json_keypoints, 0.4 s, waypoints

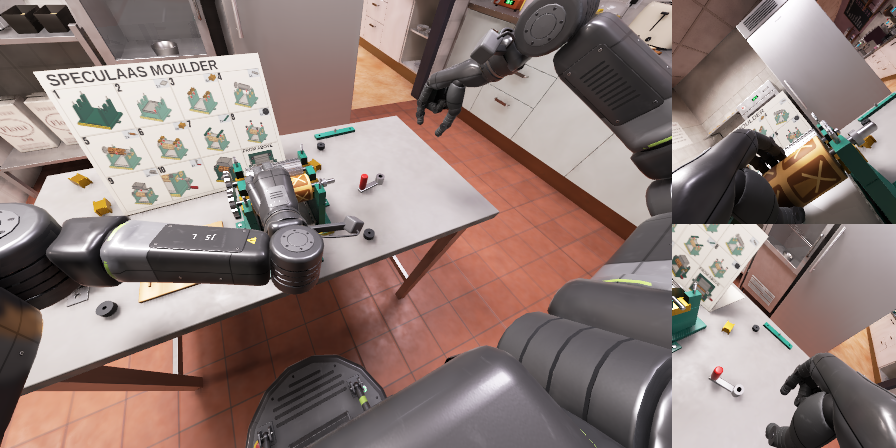R 484 -434 1012, 0 0 -100, 99 16 0, 23, tips 15 20 125, 15 73 126, 6 44 74, -10 40 66, -21 40 59. L 491 -80 914, 65 -1 -76, -76 3 -65, 51, tips 15 -13 124, 21 -79 125, 4 -79 125, -13 -79 121, -27 -76 109. Base. Camera 141 -36 1265, 53 -29 -80, -40 -91 6
{"right": {"points": [484.5, -434.1, 1132.0, 462.9, -437.2, 1012.1, 505.8, -430.3, 1012.0], "thumb": [14.6, 20.2, 124.6], "index": [15.1, 73.4, 125.9], "middle": [6.4, 43.9, 73.8], "ring": [-9.9, 40.3, 66.2], "little": [-21.2, 39.6, 59.1]}, "left": {"points": [412.8, -78.4, 1005.0, 464.5, -79.3, 891.0, 518.2, -81.1, 937.5], "thumb": [14.9, -12.8, 124.4], "index": [20.7, -78.8, 125.4], "middle": [4.1, -79.1, 125.2], "ring": [-12.8, -79.3, 121.4], "little": [-27.4, -75.8, 109.0]}, "base": [0.0, 0.0, 0.000]}

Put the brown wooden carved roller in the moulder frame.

{"right": {"points": [484.7, -434.1, 1131.9, 462.7, -437.6, 1012.0, 505.8, -430.2, 1011.9], "thumb": [14.7, 20.2, 124.6], "index": [15.0, 73.2, 125.9], "middle": [6.7, 44.1, 73.5], "ring": [-9.9, 40.0, 65.6], "little": [-21.9, 39.7, 58.6]}, "left": {"points": [412.8, -78.4, 1004.9, 463.1, -79.1, 889.8, 519.6, -81.3, 938.7], "thumb": [14.9, -10.6, 124.7], "index": [20.8, -81.2, 125.7], "middle": [3.9, -81.2, 125.6], "ring": [-12.7, -81.5, 121.6], "little": [-27.4, -78.4, 109.0]}}
